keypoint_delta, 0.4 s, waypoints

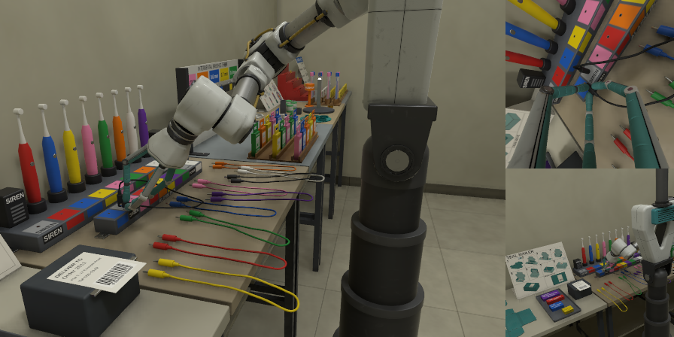R -271 330 789, -61 77 19, 73 64 -23, 9, tips 0 -8 198, 11 5 199, -11 5 199. Base. Camera 391, 0 31 95, 100 1 0

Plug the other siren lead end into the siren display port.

R496511502506505497493494501t500502499i494498498m506498498
